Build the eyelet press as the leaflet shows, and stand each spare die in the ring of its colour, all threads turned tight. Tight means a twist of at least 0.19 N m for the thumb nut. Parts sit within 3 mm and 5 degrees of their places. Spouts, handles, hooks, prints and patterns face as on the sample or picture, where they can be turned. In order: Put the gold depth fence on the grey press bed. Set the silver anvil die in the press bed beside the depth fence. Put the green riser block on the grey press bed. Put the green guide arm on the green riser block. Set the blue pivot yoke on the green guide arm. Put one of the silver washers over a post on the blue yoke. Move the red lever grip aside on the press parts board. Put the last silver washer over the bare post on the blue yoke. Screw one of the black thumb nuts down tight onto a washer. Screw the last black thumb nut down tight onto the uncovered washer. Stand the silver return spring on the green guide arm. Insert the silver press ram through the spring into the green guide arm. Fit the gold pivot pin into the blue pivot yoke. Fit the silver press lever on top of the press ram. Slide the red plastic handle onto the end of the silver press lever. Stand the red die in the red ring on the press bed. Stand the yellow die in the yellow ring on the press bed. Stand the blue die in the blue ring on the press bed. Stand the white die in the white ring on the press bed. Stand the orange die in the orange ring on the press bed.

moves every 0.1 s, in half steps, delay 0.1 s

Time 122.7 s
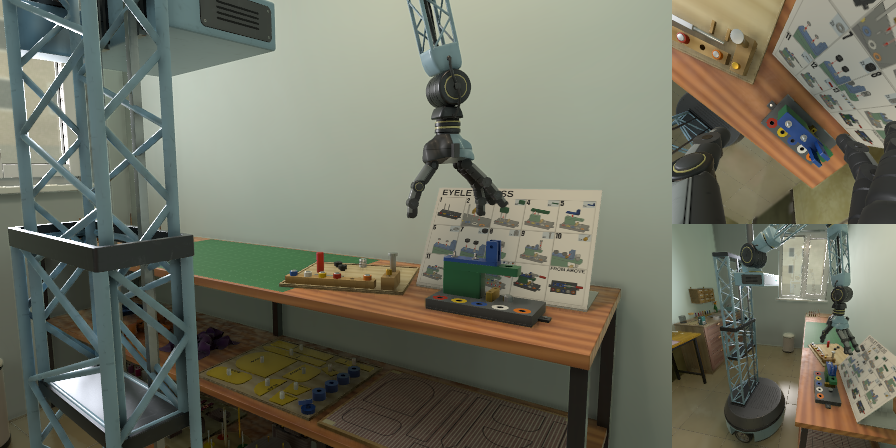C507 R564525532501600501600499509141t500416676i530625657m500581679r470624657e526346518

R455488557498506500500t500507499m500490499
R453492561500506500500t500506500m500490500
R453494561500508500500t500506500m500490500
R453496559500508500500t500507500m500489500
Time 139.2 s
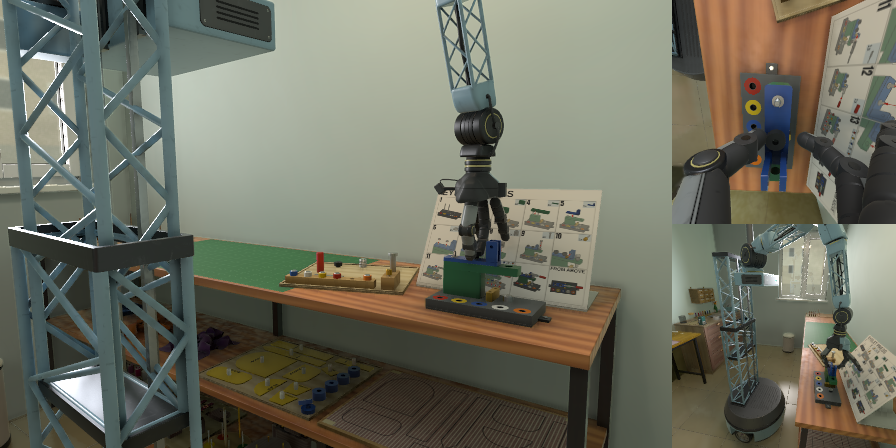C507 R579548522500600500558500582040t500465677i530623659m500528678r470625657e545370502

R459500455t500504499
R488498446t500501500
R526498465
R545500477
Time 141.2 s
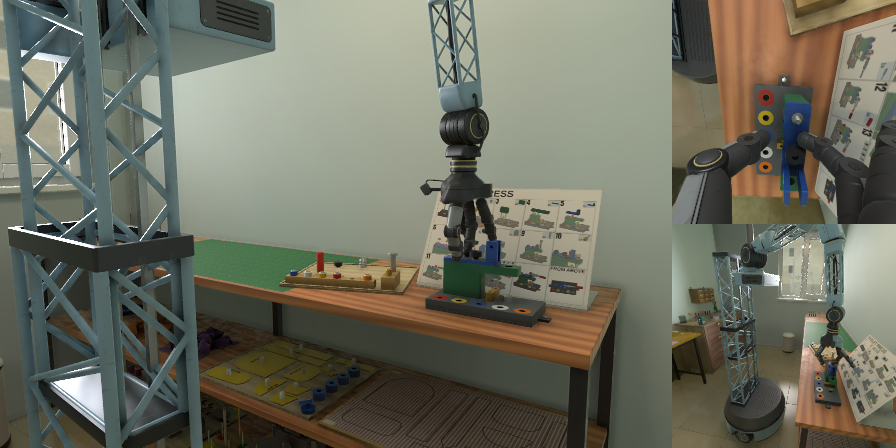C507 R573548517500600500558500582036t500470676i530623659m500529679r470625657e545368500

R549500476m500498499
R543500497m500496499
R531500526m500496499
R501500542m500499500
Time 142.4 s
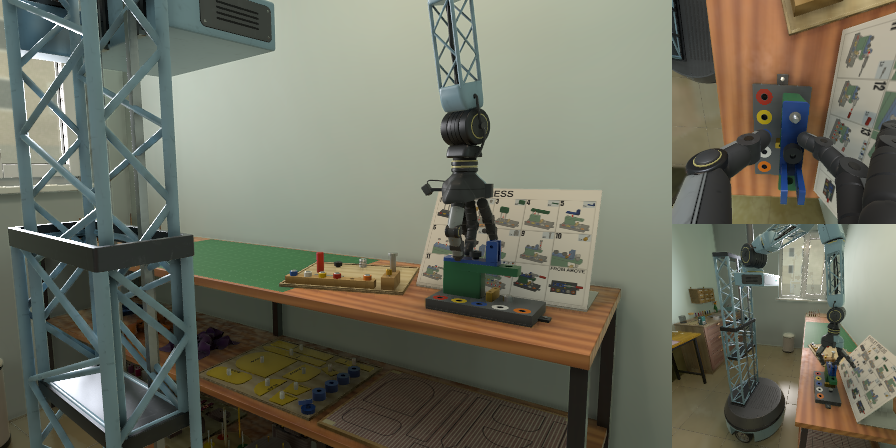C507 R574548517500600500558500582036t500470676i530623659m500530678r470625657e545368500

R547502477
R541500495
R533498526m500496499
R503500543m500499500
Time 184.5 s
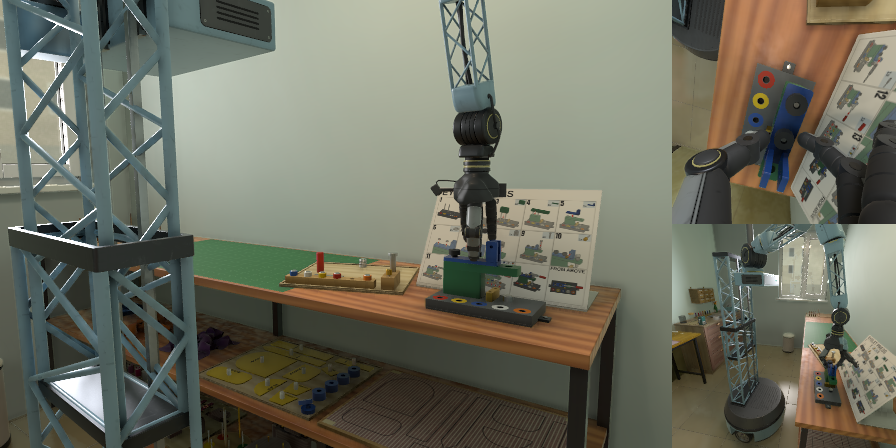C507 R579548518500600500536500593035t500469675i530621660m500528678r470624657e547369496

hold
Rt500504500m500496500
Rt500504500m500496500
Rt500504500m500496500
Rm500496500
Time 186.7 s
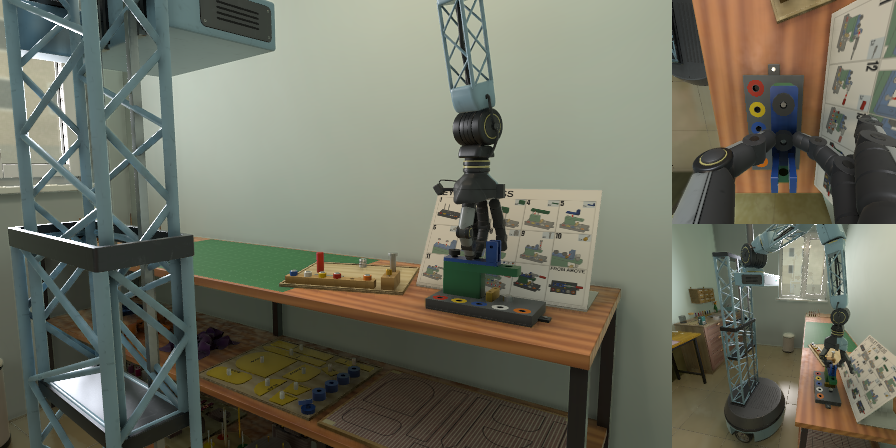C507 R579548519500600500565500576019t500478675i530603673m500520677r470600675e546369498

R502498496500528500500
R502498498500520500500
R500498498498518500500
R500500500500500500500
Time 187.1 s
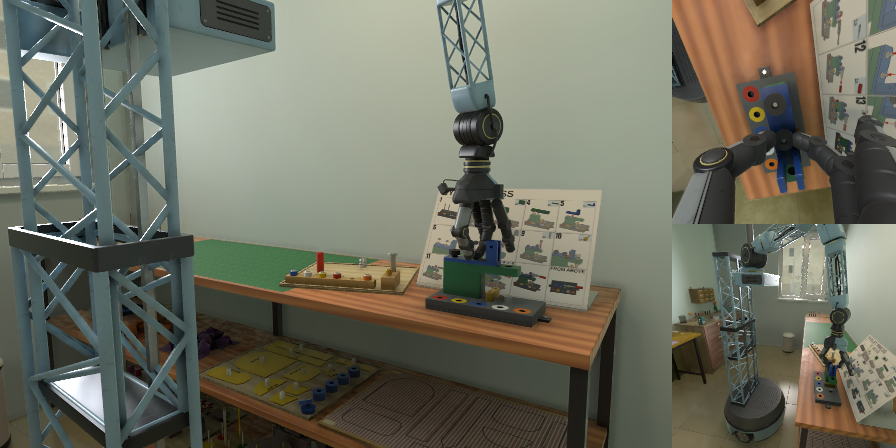C507 R579548518500600500579500562018t500478675i530603673m500520677r470600675e545369500

hold
hold
hold
hold
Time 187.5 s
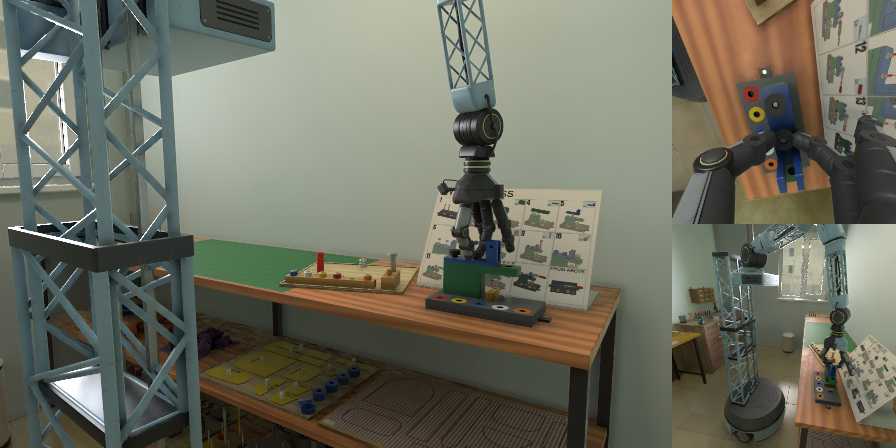C507 R579548518500600501577500564018t500478675i530603673m500520677r470600675e546369499

R500498500t500526488m500460478
Rt500512496i500502499m500481493
Rt500499500i500501500m500499500
Rm500501500
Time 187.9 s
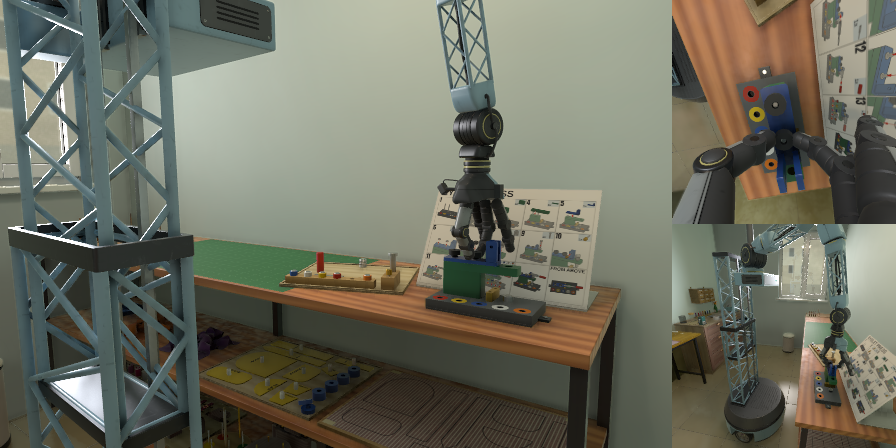C507 R579548518500600501577500564020t500477675i530604673m500520678r470600675e546369499

hold
Rt500500499i500499501m500500499
Rt500498500i500502499m500502500r500503498
Rt500495500i500506496m500506500r500507496
Rt500493500i500511492m500506500r500514491
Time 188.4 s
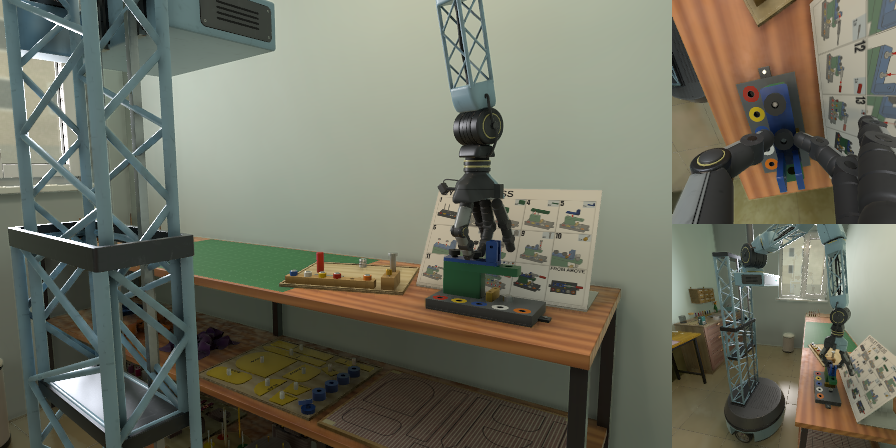C507 R579548518500600501577500564026t500474675i530606672m500524678r470602673e546369500

Rt500495500i500512491r500518488
Rt500498501i500510493
R500492500i500515488r500511491
R500484500i500511491r500506494
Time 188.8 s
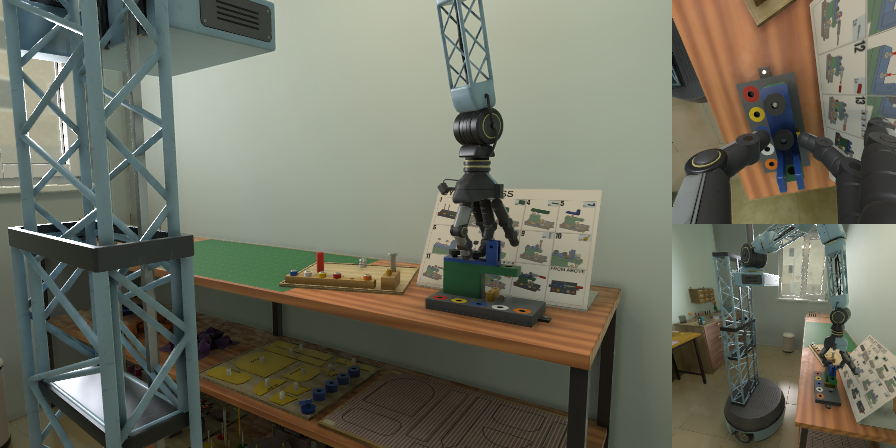C507 R579547519500600501577500564035t500469676i530616665m500528678r470620661e545369500

R496466504i500509493r500505496
R491446511500498500500t500499500m500501501r500503497
R485424528t500498500m500502501
R475408543500496500500i500502498r500505496
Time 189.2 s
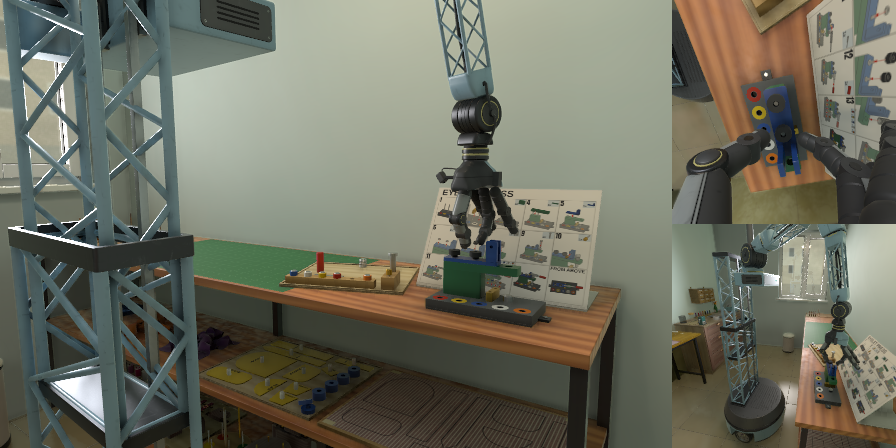C507 R578539520500600501577499564036t500469676i530623658m500529678r470620661e543363500

R467400560500494500500m500501500r500503497
R460398570500494500500t500499500
R452408579500494500500r500505496
R449424587500494500500r500505496
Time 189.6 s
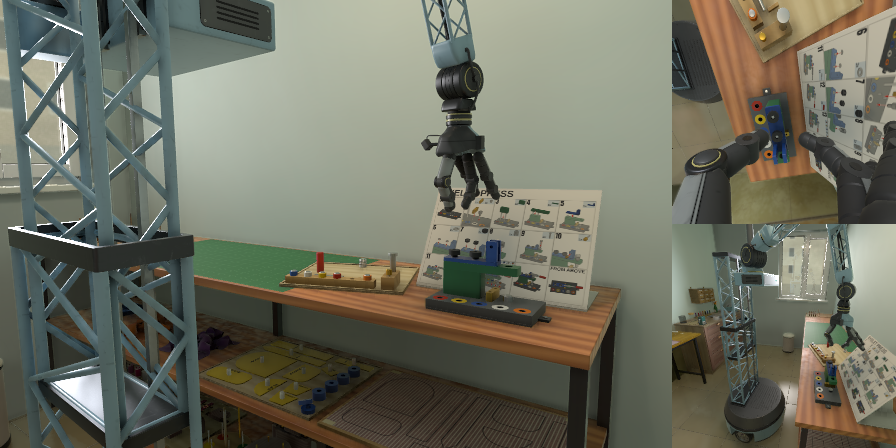C507 R569516535501600501574498568039t500468676i530624657m500530678r470619662e529341507

R444450598500494502500
R439474608500494502500r500503497
R434490613500494500500
R434496617500494498500
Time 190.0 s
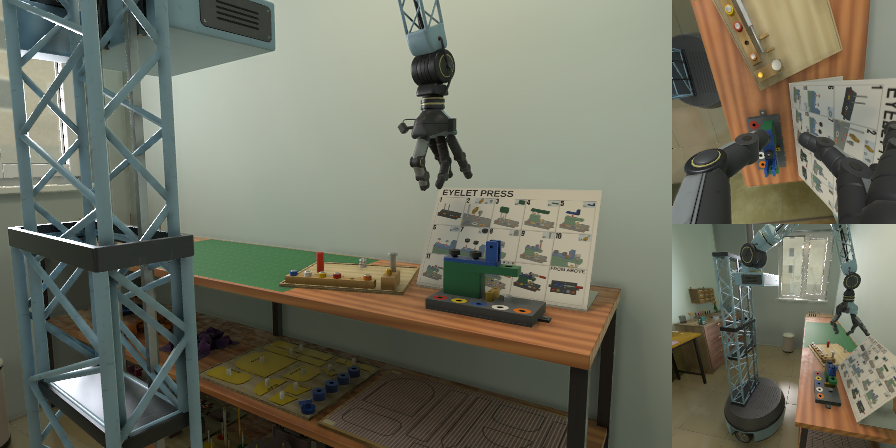C507 R558509554501600501571499570039t500467676i530624657m500530678r470624658e520336516

R434500617500494500500r500501499
R432502615500494500500
R434502615502494500500
R434502615502494498500
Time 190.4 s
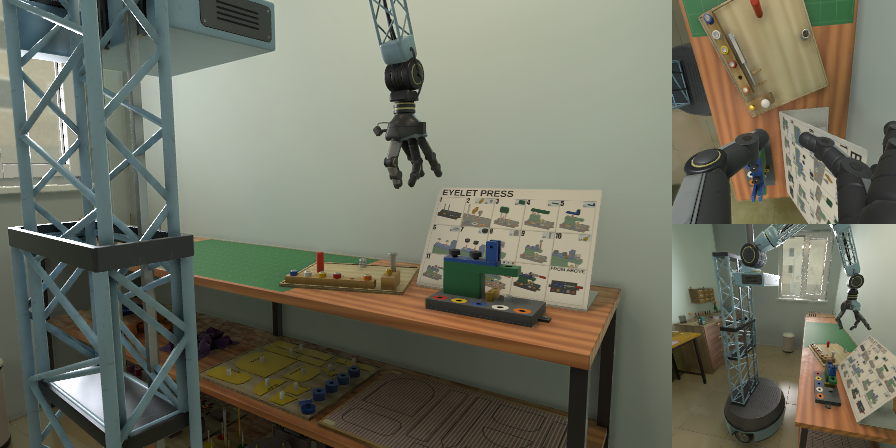C507 R543509581501600501568498574039t500467676i530624657m500530678r470624657e506339535

R437514609502494498500
R442534600502494500500
R452564583502494500500
R462592568502494498500
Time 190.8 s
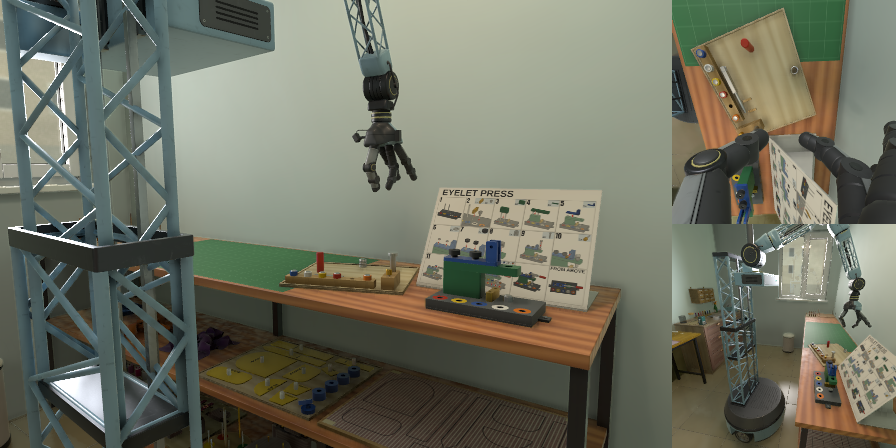C507 R532514600501600502565498576039t500467676i530624657m500530678r470625657e498345545

R467612557502494498500
R470620553502494498500
R472624549502492498500
R472624547
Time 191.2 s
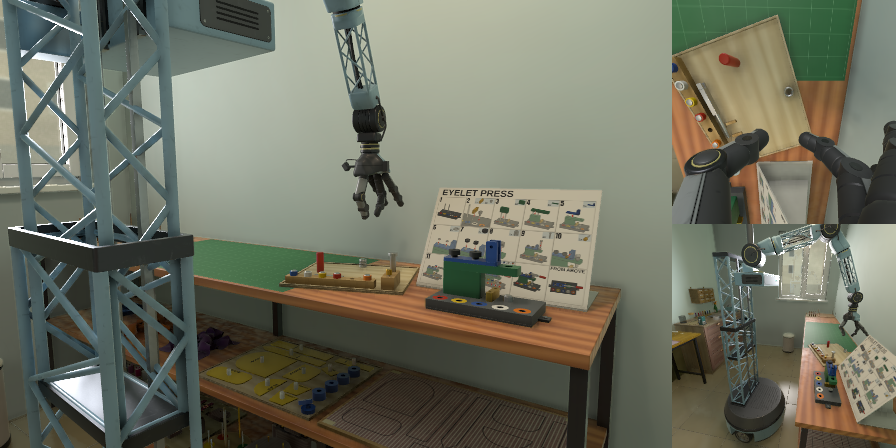C507 R524537613502600502561497579039t500467676i530624657m500530678r470625657e495365557

R477616540502494498500
R482602532
R492576519
R497548508504498500500
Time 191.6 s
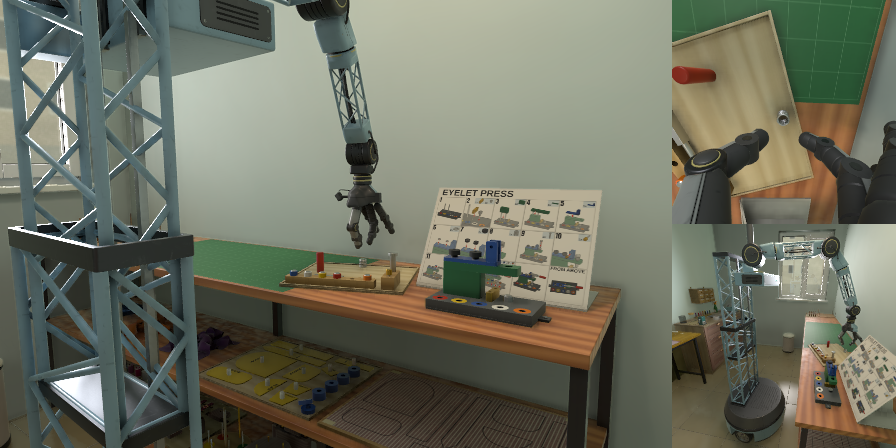C507 R520562621502600502558497581039t500467676i530624657m500530678r470625657e491393566

R500522502
hold
R500502500
hold
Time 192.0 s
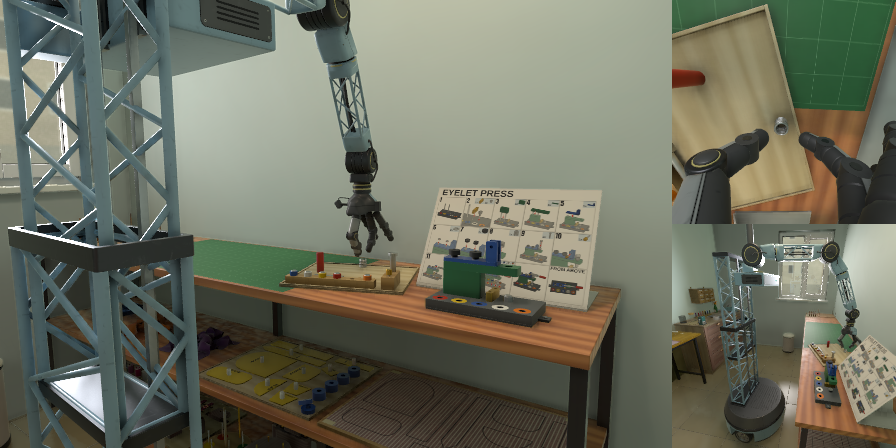C507 R520565622502600503558496582039t500467676i530624657m500530678r470625657e492396565

R500500498
hold
R500500498
R498508500
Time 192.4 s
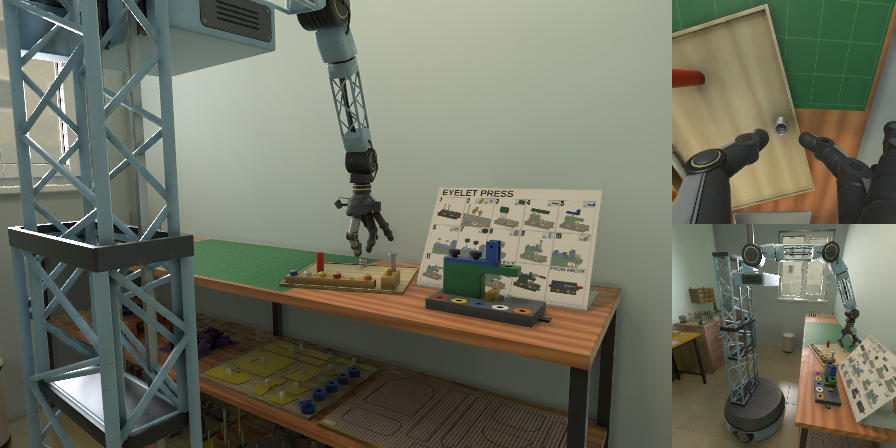C507 R520565621502600503558496582039t500467676i530624657m500530678r470625657e492396565

R498516498
R498526498
R498530498
R500526500
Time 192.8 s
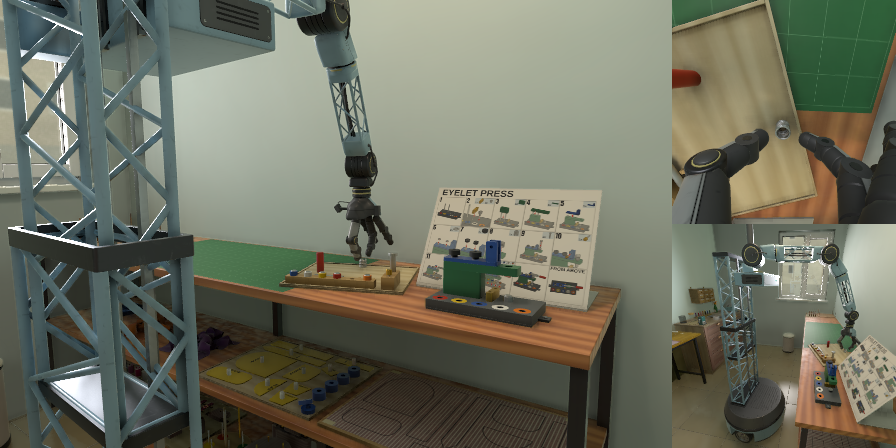C507 R519570621502600503558496582039t500467676i530624657m500530678r470625657e492400566

R500516500500500498500t500503500m500497500
R500508498t500505500m500495500
Rt500505500m500495500
R500502500t500505500m500495500
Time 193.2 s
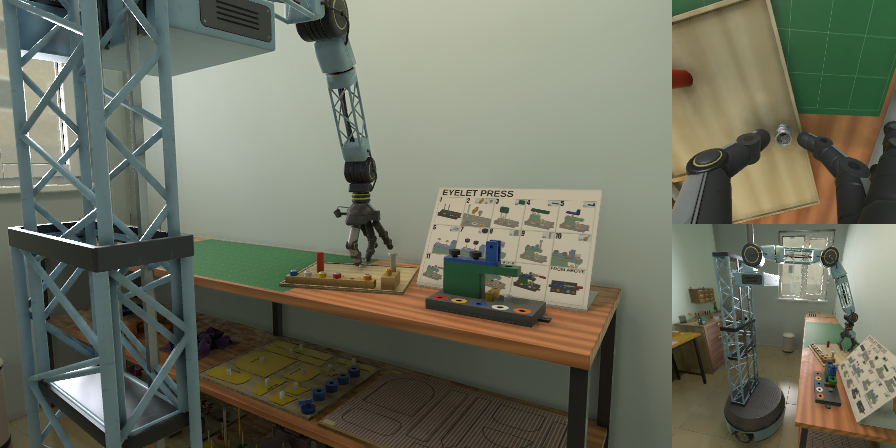C507 R519572621503600503558496582033t500470676i530624657m500527678r470625657e492403566

Rt500505500m500495500
R500502500t500505500m500495500
Rt500505500m500495500
R502502500t500505500m500495500
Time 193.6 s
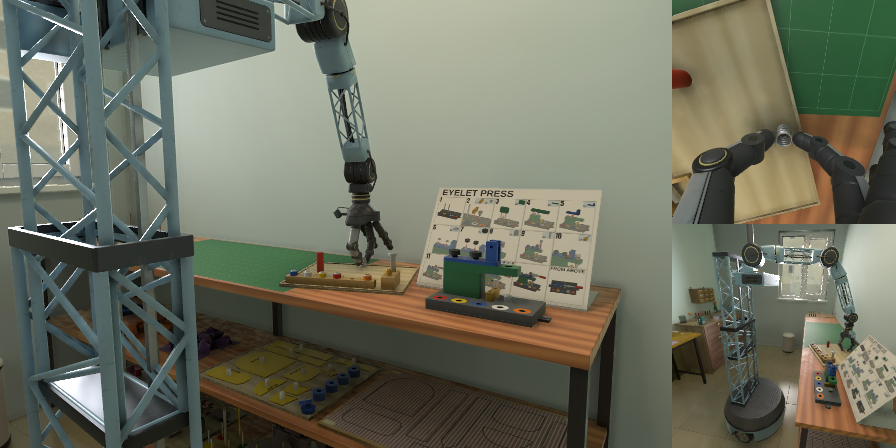C507 R519572621503600503558496582022t500476676i530624657m500522678r470625657e492403566

R502502500t500501499m500497499
R500504500t500504498i500497503m500493497r500496503
Rt500505498i500493506m500490496r500493506
Rm500491497r500493506
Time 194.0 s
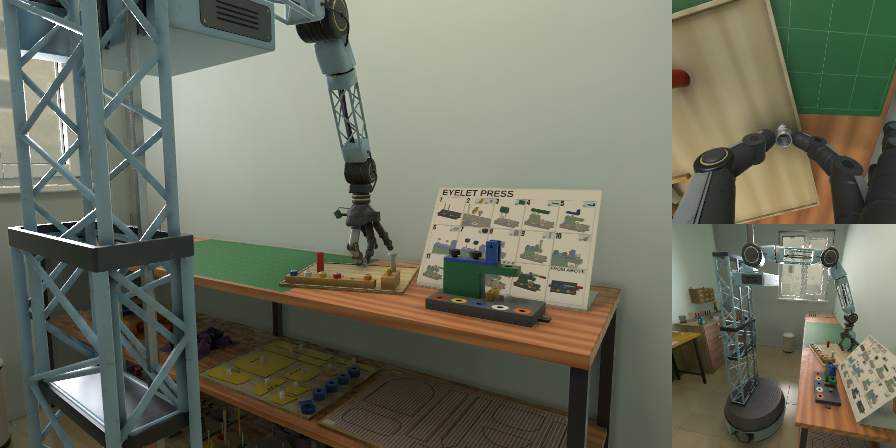C507 R519573621503600503558496582020t500477676i530623658m500520678r470622659e492403566

R500502498t500506498i500492506r500492506
Ri500492506r500492506
Ri500492506r500492506
R500500500i500492505r500492505
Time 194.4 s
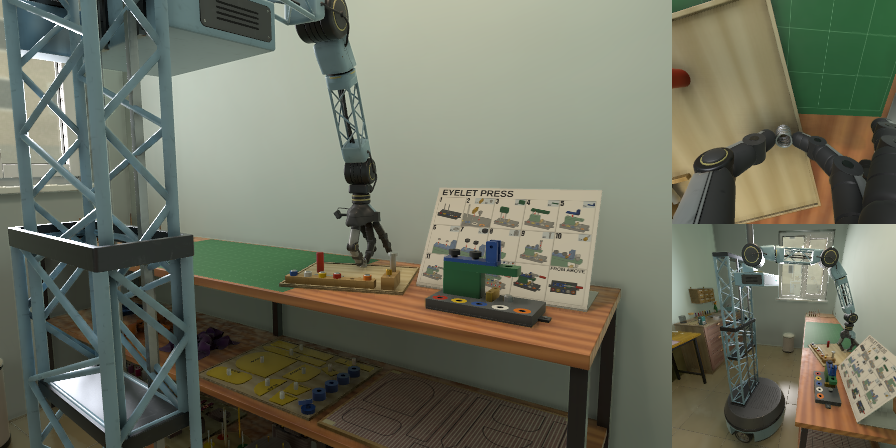C507 R519573621503600503558496582019t500477675i530612667m500520678r470612667e492404566

R500492500i500492505r500492505
R502478498i500492505r500492505
R505452493i500492505r500492505
R510426483
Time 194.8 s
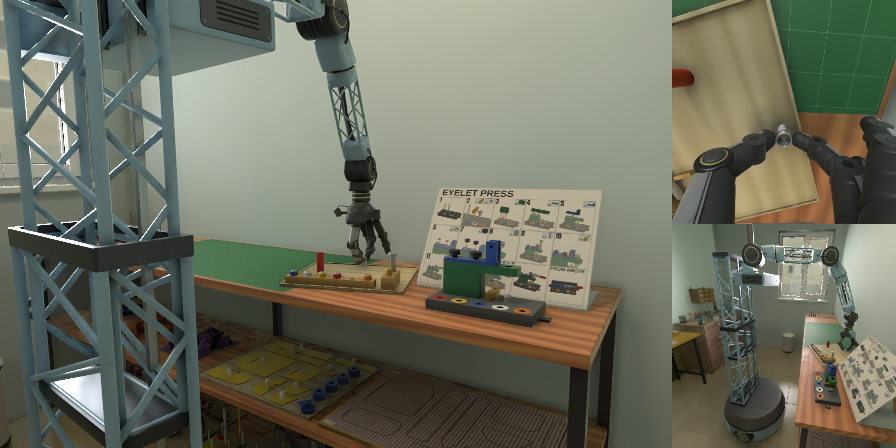C507 R519570621503600503558496582019t500477675i530604672m500520678r470604672e492402566

R519402474
R525388463
R529378455
R532376451
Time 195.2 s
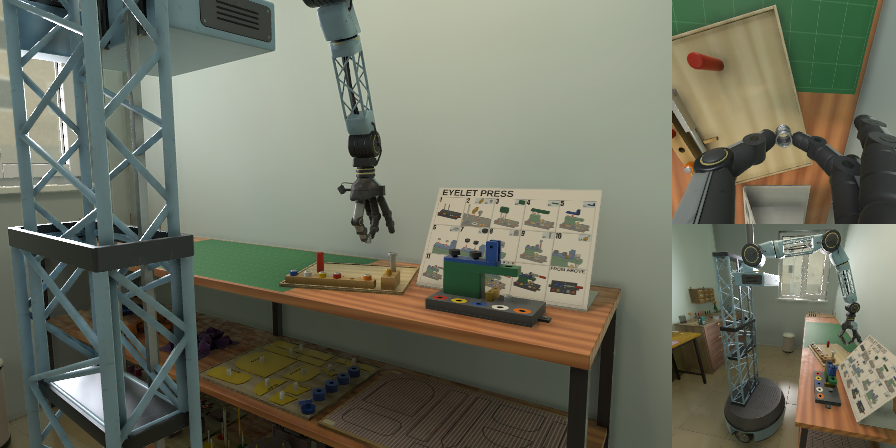C507 R523549615503600504558495582019t500477675i530600675m500520678r470599675e494382562

R534374452
R534376450
R534380448498502502500
R537390444
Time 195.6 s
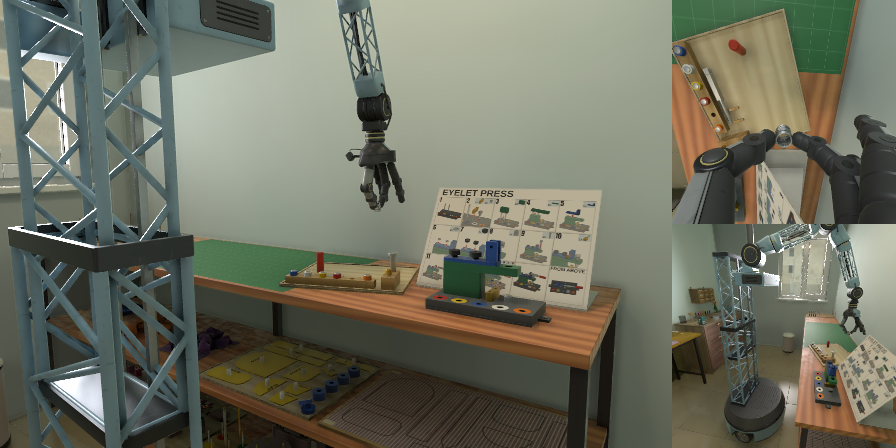C507 R531520603503600504558495581019t500477675i530599675m500520678r470599675e498351549

R546412433
R556438418
R566466403
R573486396
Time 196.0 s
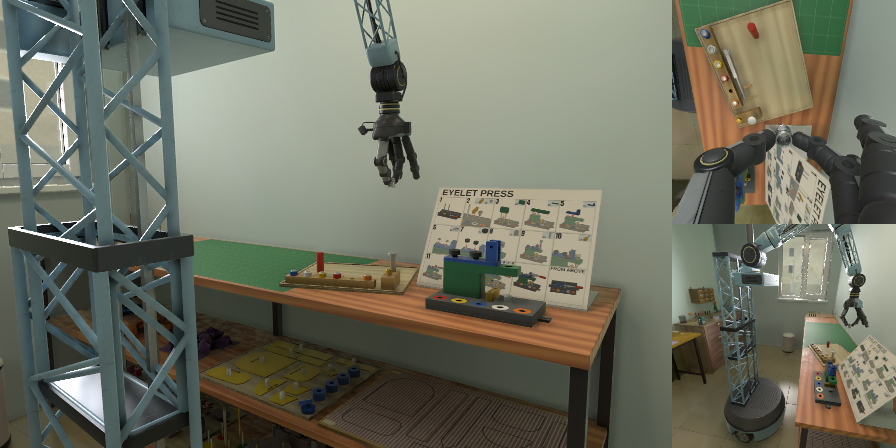C507 R540506589503600504558495581019t500477675i530599675m500520678r470599675e502340539

R573496390
R574500388
R576500388
R576500388
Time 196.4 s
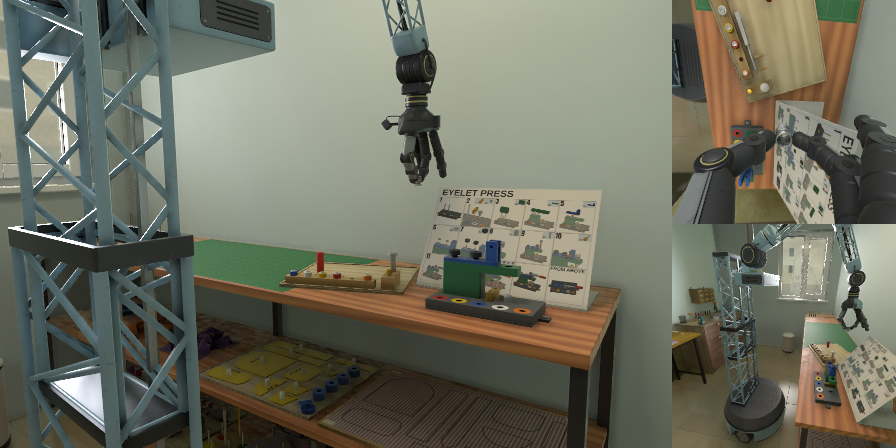C507 R558505563502600504558496581019t500477675i530599675m500520678r470599675e516335520

R576498388
R573500390
R571504390
R571512392
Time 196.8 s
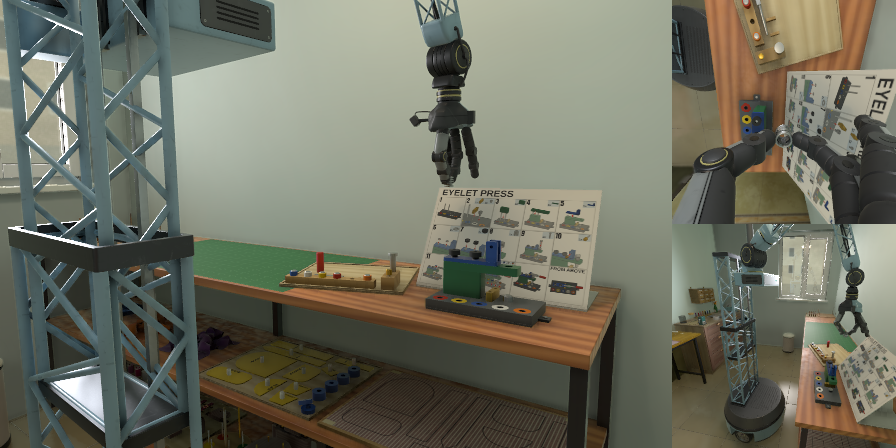C507 R571505543502600504558496581019t500477675i530599675m500520678r470599675e525335507

R569528397
R563548407
R556572416
R554588422
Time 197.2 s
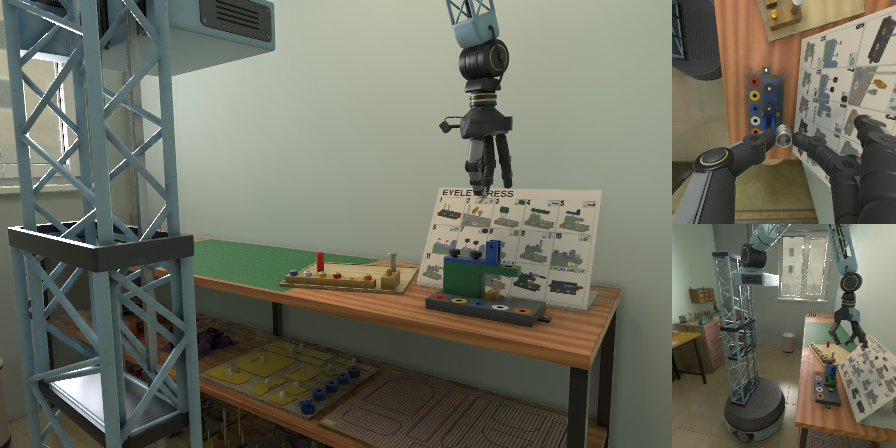C507 R585513522502600504558496581019t500477675i530599675m500520678r470599675e535340492

R549594425
R544594435
R530588451
R515578472
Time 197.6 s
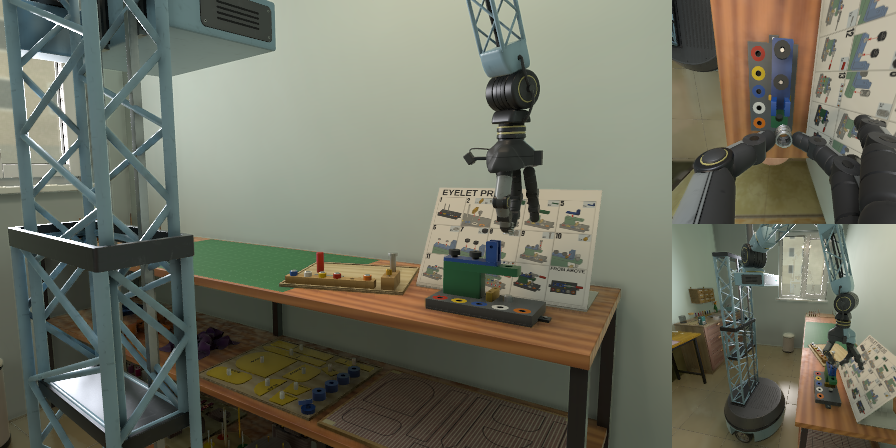C507 R595533507502600504558496581019t500477675i530599675m500520678r470599675e547357482

R501560492
R491542505
R487522511
R489508509
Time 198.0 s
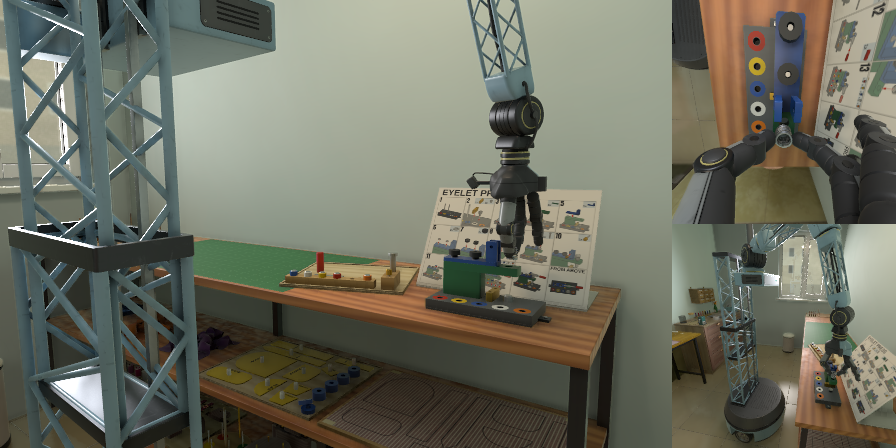C507 R595544506502600504558496581019t500477675i530599675m500520678r470599675e551369481

hold
R498500500
hold
hold
R500500500
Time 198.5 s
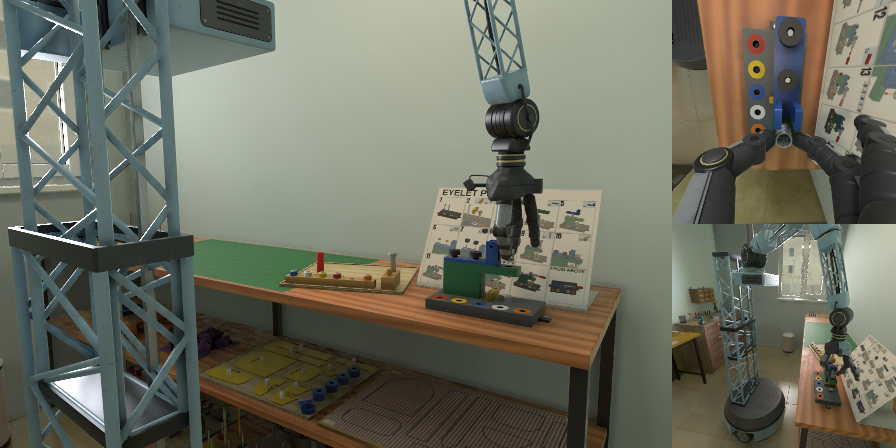C507 R594545507502600504558496581019t500477675i530599675m500520678r470599675e551369483

R500504500
R500510500500500498500
R502512502
R500512502
R500510502
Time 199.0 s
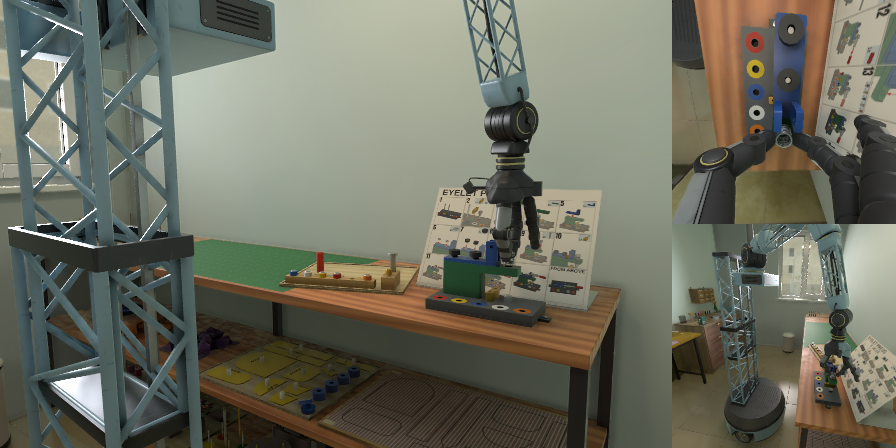C507 R595547507503600504558495581019t500477675i530599675m500520678r470599675e551371483

R500506500
hold
hold
Rt500505499
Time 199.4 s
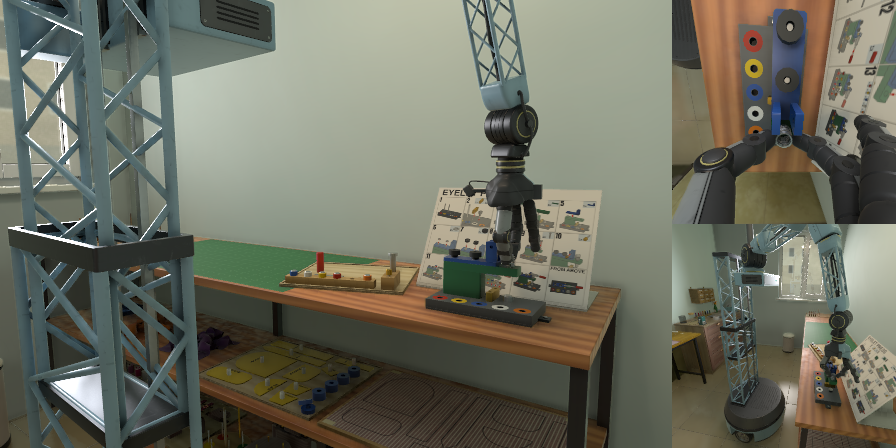C507 R595548507503600504558495581019t500477675i530599675m500520678r470599675e552372483

Rt500502500m500496499
R500498500t500499500m500501500
hold
Rm500501500
Rt500499500m500501500
Rt500498500m500502500
